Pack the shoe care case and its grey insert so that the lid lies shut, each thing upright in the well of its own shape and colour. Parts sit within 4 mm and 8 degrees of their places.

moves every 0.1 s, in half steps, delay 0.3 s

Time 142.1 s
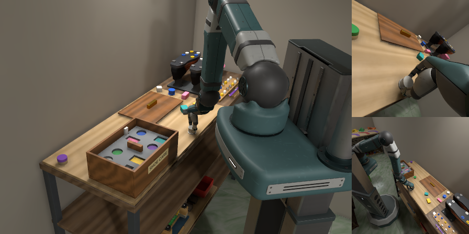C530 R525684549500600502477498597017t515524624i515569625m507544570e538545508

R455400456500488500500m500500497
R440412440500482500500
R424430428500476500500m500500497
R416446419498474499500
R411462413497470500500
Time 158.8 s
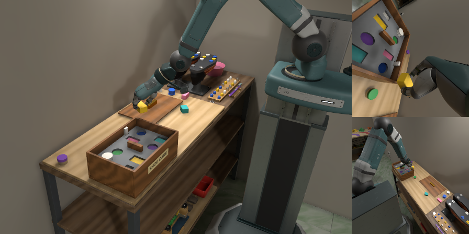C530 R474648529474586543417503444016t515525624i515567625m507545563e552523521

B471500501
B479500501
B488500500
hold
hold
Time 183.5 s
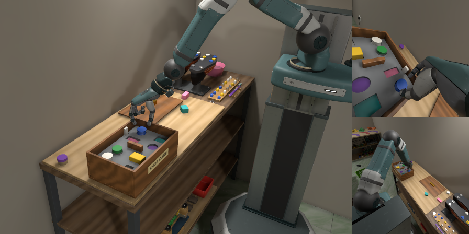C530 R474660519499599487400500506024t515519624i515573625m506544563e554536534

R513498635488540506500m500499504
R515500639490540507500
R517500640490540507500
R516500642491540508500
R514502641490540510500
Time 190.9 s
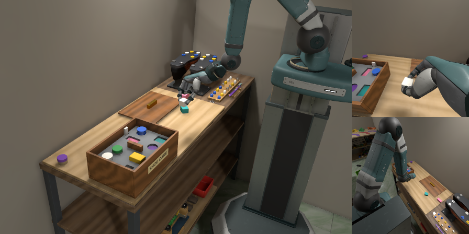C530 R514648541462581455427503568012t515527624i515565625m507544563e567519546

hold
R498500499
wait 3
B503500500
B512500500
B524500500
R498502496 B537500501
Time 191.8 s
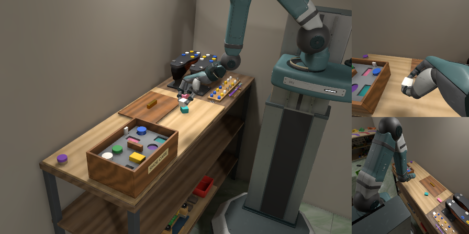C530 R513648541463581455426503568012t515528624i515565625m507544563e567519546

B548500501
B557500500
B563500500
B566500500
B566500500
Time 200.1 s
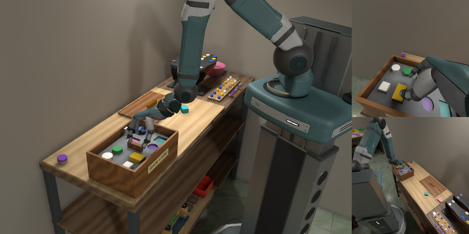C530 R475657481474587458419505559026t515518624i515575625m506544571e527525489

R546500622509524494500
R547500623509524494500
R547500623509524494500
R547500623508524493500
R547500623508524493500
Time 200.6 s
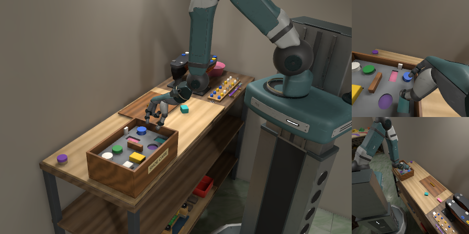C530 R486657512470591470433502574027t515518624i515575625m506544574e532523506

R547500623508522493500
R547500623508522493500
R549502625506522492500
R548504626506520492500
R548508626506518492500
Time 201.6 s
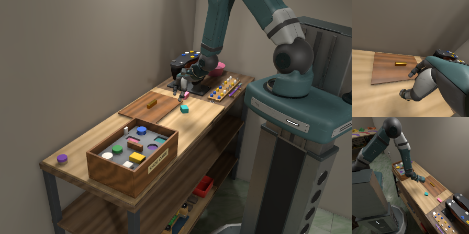C530 R508658571473596491464498593027t515518624i515575625m506544574e550524536

R517564543502504497500
R512552521
R507536508
R503520502
hold
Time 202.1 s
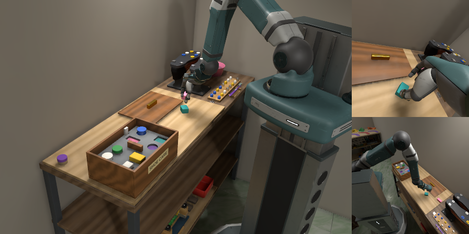C530 R517673594479598496472498596027t515518624i515575625m506544574e552538549

hold
hold
hold
R500514500t500495500i500505500
R501530498500502503500
R503534500
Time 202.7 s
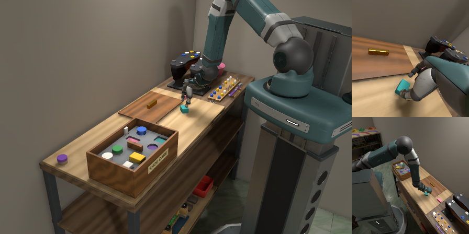C530 R518678595479598496473498596027t515518624i515575625m506544574e551543552

R503528500i500502500
R501514498500500500500
hold
R500500500
hold
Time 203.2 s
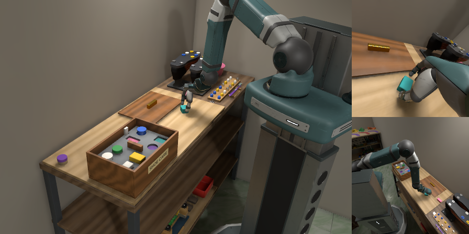C530 R518684595478597497474497596034t515513624i515580625m506544574e550548554

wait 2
Rt500506500i500495500
hold
Ri500495500
Rt500504500i500495500
Rt500503500i500495500
Rt500503500i500495500
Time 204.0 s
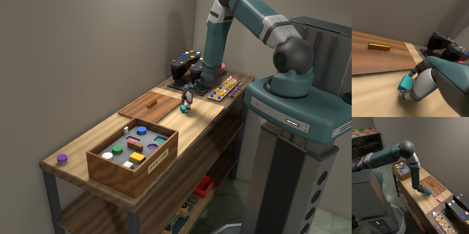C530 R518685595478597497474497596028t515518624i515576625m506544574e550549554

Rt500499500i500499500
Rt501505499i501495499
Rt501511498i501489498m500500497
Rt501516497i502485496
R500488500m500500497
R498466499t501516497i502485496m500500497
R498434493m500500497
R496404479498496499500i501486497m500500497
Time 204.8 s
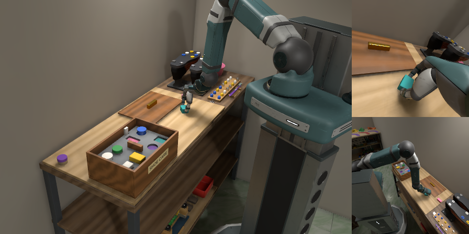C530 R518685595478598497474497596022t515521624i515571625m507544571e550549554

R489390462498494499500m500500497
R481390438497490498500
R474406418497484498500m500500497
R467424400497480498500
R463444387495476496500i502485497m500500497
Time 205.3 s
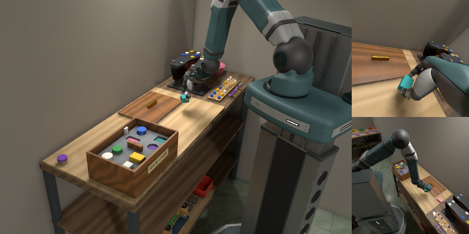C530 R517666591478598496471498596021t515521624i515571625m507544567e553532546

R458462376495472496500
R458478370495470496500
R456490369495468496500
R454496368494466495500
R454498368494466495500
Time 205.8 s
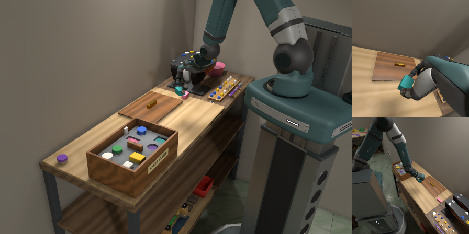C530 R510648566482598490454501589021t515521624i515571625m507544563e555514526

R456502366495464496500
R457508365496462495500
R456520369496462495500
R459536379496466495500
R466552402497474498500
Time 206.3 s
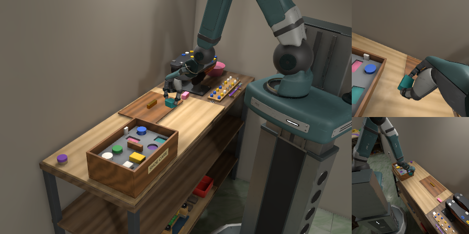C530 R500647533491598482431506572021t515521624i515571625m507544563e550510511

R478566436498484499500
R489564464498492499500
R495550484
R499530492
R500514497
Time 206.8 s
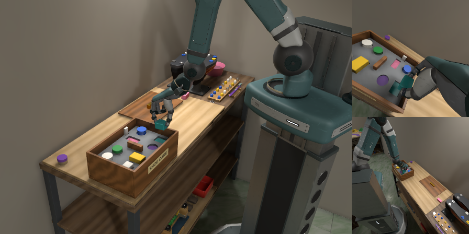C530 R492657508499598480415510551021t515521624i515571625m507544563e537517502

hold
hold
hold
hold
R501500498502498501500
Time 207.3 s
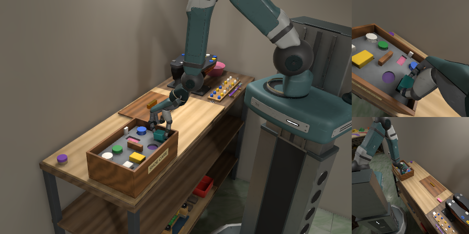C530 R492664506500598479414511550021t515521624i515571625m507544563e530523502

R501502498
R502504497502498501500
R501504498
R500506500
R496508502
R496510502
R500510500
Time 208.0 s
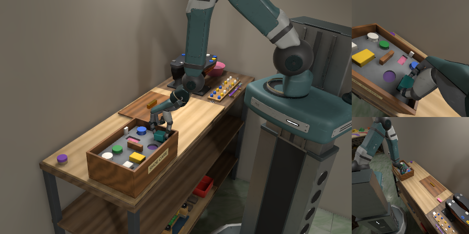C530 R492665505499598480413510549021t515521624i515571625m507544563e530524502

R503510500
hold
hold
hold
R501498498t500510498i501490498m500501500
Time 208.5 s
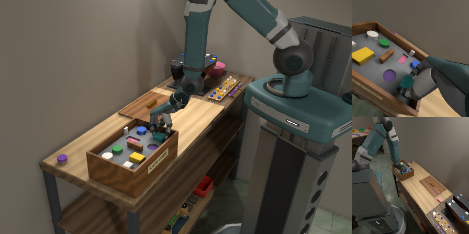C530 R492667505499598480413510549021t515521624i515571625m507544563e528526503

Rt500502500i500498500m500501500
R500496500t500498500i500502500m500499500
R499492502t500496500i500504500m500499500
R493478500501498498500t500496500i500504500
R482462497501494498500
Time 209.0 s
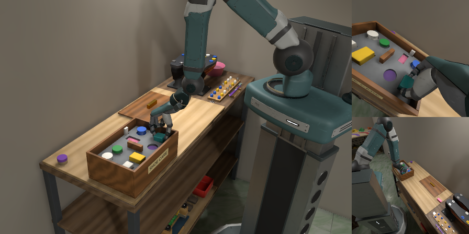C530 R492667505499598480413510549022t515521624i515571625m507545563e528526503

R454454491504488501500t500499500m500500504
R425458483506482502500m500500506
R398470479509476502500m500500508
R387482477512472501500m500500506
R378492476513472502500m500500505
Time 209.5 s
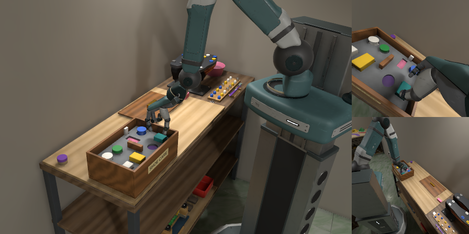C530 R488661505500598481411509545028t515517624i515576626m507544564e532521501

R376498474512474504500
R375500473512474504500m500500502
R375500473512474504500
R375504473512476504500
R375508473512476504500
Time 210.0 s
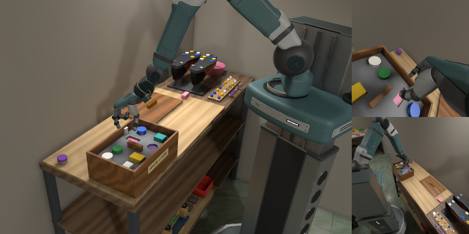C530 R459656500502600491403504524028t515517624i515576626m507544573e527525495

R378518476512478507500
R381530475512478507500
R393546479511482506500
R409560481509484504500
R435568486506488505500
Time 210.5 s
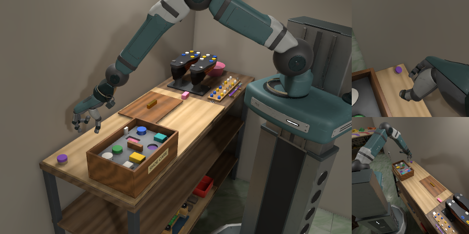C530 R426658493501600503400500502028t515517624i515576626m507544574e515541491

R462568491
R482556497502498504500
R493540500
R497520500
R500506500500500500500
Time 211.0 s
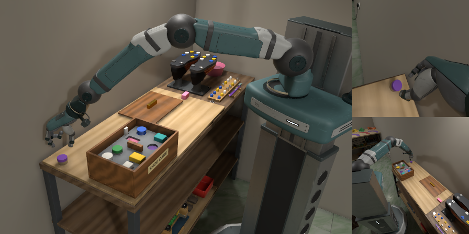C530 R405672489497599510401498490028t515517624i515576626m507544574e506568489

hold
hold
hold
R502516501t500498500i500503500
R503532500
R503538500
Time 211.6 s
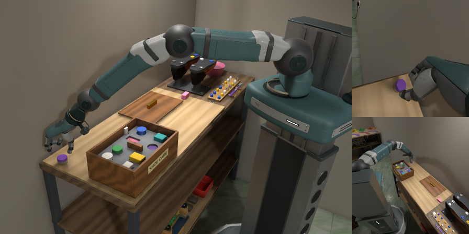C530 R404678489497599510401498489028t515517624i515576626m507544574e506574489

R503532500
R502518501
hold
hold
hold
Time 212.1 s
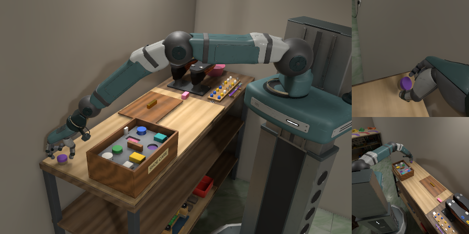C530 R405684489497599510401498489031t515515624i515579626m507544574e505579489

hold
Rt500505500i500494500
hold
Rt500505500i500494500
Rt500504500i500494500
Rt500504500i500493500
Ri500493500
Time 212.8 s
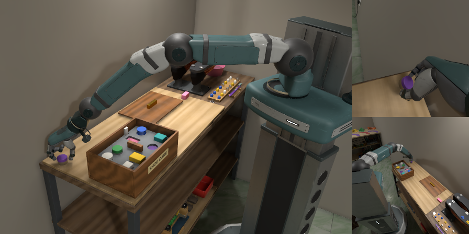C530 R405685489497599510401498489025t515519624i515574626m507544574e505580489

Rt500504500i500496500
Rt501505499i501494498
Rt501511498i502488497m500500497
Rt502516496i503483495
R500488500m500500497
R501466498t501517496m500500497
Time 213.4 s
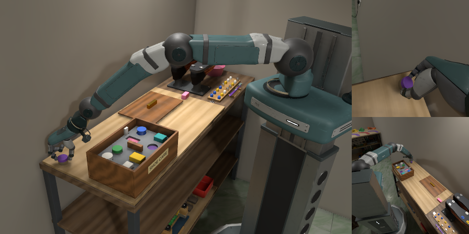C530 R405685489497599510401498489019t515522624i515569626m507544574e505580489

R510436500i502484495m500500497
R522408501m500500497
R542394501
R566398502t501516497m500500497
R589414505500502500500
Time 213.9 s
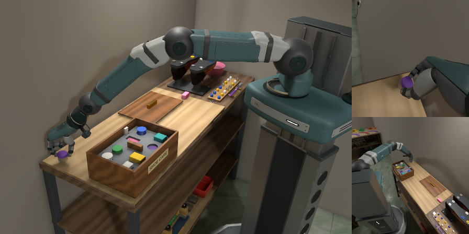C530 R406679489496599510401497489018t515523624i516567625m507544569e506573489

R608432506
R621454506500502497500t501517496m500500497
R628474506500502497500
R631488506500502497500
R631496506500502497500i502485496m500501499
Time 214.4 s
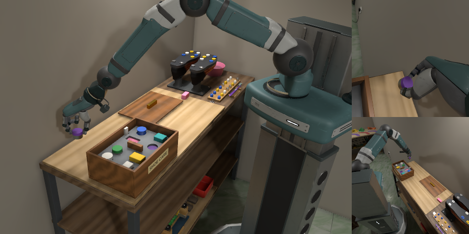C530 R424655490495599510401496490018t515522625i515567625m507544565e516540489

R630502508500502497500
R627508508500504497500
R621516506
R611528506
R592540504501502498500
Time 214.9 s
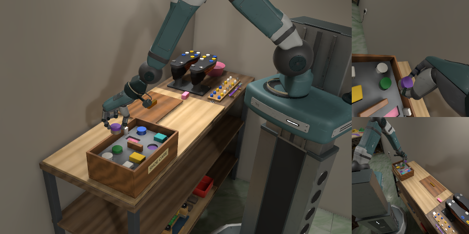C530 R457651492496599510400496492018t515522624i515567625m507544563e529522490

R568550503
R543552503498502499500
R520544503
R506528502
R502512501500500500500
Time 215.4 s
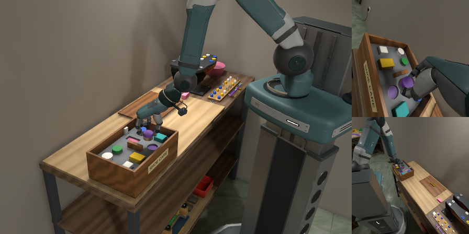C530 R483659493496599511400497494019t515523624i515567625m507545563e531521492

hold
hold
hold
hold
R498498499501498498500
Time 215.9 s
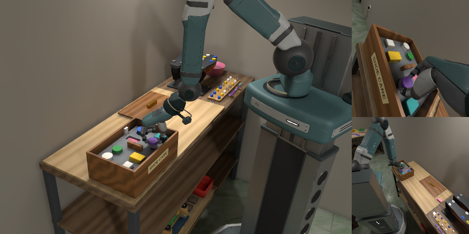C530 R486665493497599510400497495019t515523624i515567625m507545563e526526492

R498498499504496495500
R498498499504494495500
R498502499
hold
R501504498
R500504500t502517496
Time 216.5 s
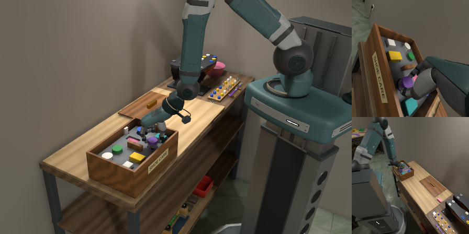C530 R486665493499599512400500492019t515523624i515567625m507545563e527525492

R500506500
R500508500
R500510500
R500512500
hold
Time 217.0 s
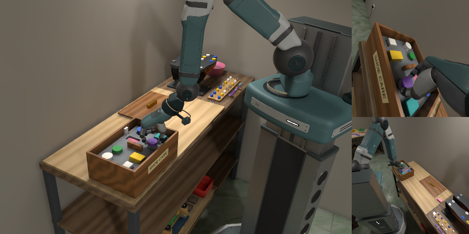C530 R485666493499599512400500492019t515523624i515567625m507545563e526526492

R500502500
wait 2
R500498500t501508498i501492498
Rt500501500i500499500
R500496500t500498500i500502500
R500492500t500496500i500504500
R502478507500502500500t500496500i500504500
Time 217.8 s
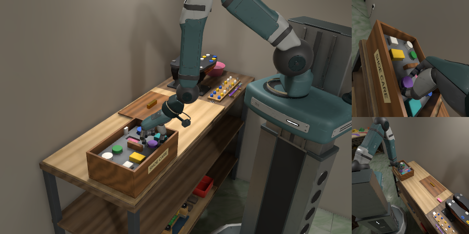C530 R486668493499599512400500492019t515522624i515567625m507545563e524528492

R504462518500504500500
R513456545504508501500t500499500i500503500m500499504
R519458574508510503500t500501500m500498507
R524472598510514503500m500498508
R527484610510518503500i500501500m499500506
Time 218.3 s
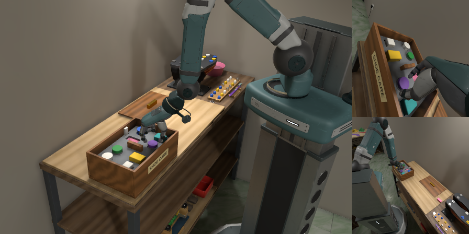C530 R486664495499599512400500493026t515518624i515572625m507545563e528524493

R530494620512520501500m499501505
R530498626514520501500
R532502627514518501500
R532502627514518501500
R532502627516518499500
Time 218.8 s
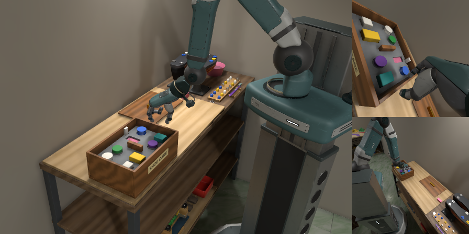C530 R491657516498598519400497505025t515519624i515574625m506543571e536519505

R532500630516518499500m500500501
R532500630515516496500
R532502630515514496500
R532502627515514496500
R532502627515512496500
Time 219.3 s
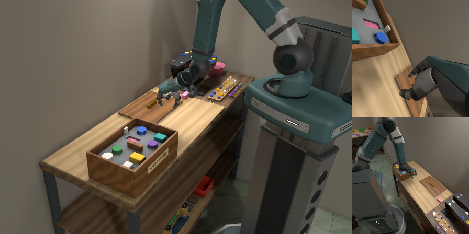C530 R499657551503595532403495522026t515519624i515575625m506543574e541521521

R532500627515512494500
R532502627515510494500
R533504625515508494500
R532508624515508494500
R530518623513506492500
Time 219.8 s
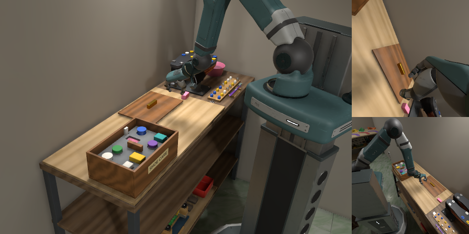C530 R507657583510590543406495533026t515519624i515575625m506543574e547526535

R530528620513506492500
R527544608512504494500
R523558592510504493500
R516568565506502495500
R509566537505500496500
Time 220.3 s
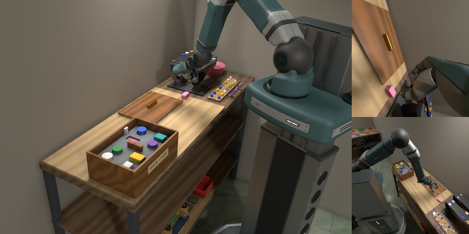C530 R515661615519583552408497539026t515519624i515575625m506543574e552536548

R505554516
R501536506
R499520502502500501500
hold
hold
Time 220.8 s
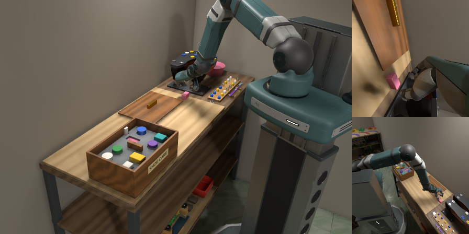C530 R519676631523580556408499540025t515519624i515575625m506543574e553553558

hold
hold
R501514498t500503500i500497500
R501530498t501508499i501492499m500500498
R501534498499502502500t500504499i500496499m501500500
R501528498t500499500i500501500
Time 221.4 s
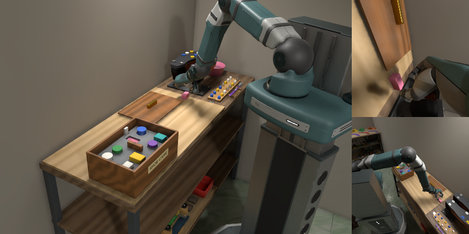C530 R519678631523579556408498540025t515519624i515575625m506543574e552556559

Rm500500501
hold
R498500499t500499500
hold
R500500500
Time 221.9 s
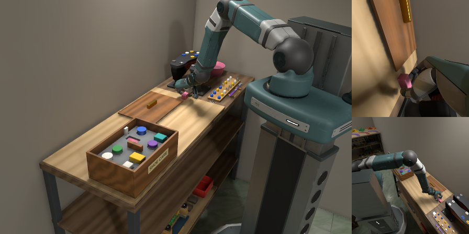C530 R519685631523580556409498541021t515522624i515572625m507543574e552561560

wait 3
R499500502
R499500504498500499500
hold
hold
R500500500
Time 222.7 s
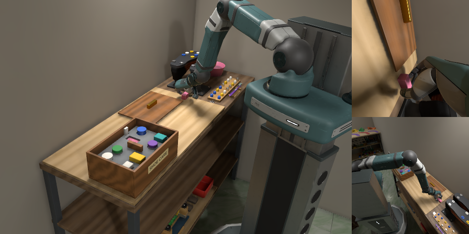C530 R519685631523580556409498541023t515521624i515573625m506543574e552561560

hold
Rt500505500i500495500
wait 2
Rt500504500i500495500
Ri500495500
Rt500503500i500495500
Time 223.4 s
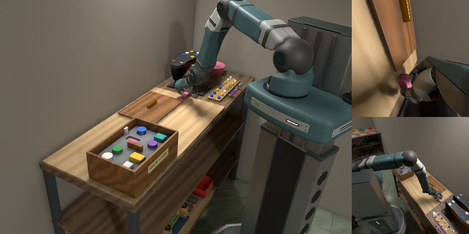C530 R519685631523580555409498541018t515524624i516570625m506543574e552561560

Rt500504500i500495500
Ri500497500
Rt500504499i500495498
Rt500510497i501489496m500500497
R500498500t501515495i502484494
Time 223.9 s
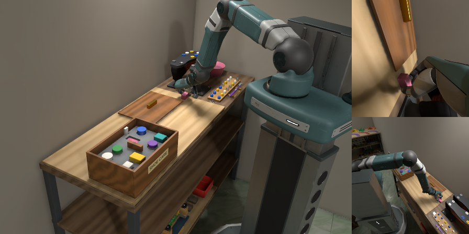C530 R519685631523580555409498541011t515528624i516564626m506543574e552561560

R498482499i502486496m500500497
R492462497502498501500t501515496i502486496m500500497
R476440489502494501500m500500497
R456428479500490500500m500500497
R432432467500486500500
